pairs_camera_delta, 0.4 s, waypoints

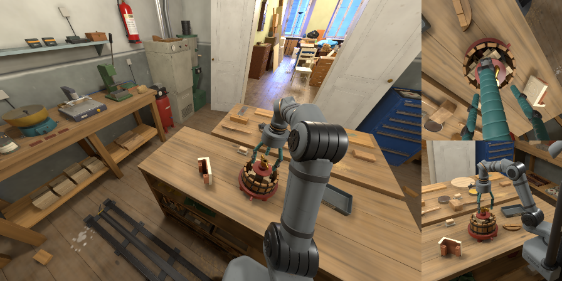R 272 105 711, 0 75 66, -46 59 -67, 101. Base. Camera 761, 0 -75 -66

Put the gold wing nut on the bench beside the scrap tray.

position x=+2 y=+0 z=-1 rotation rx=+0.0 ry=-1.1 rz=-0.7 grip=-44
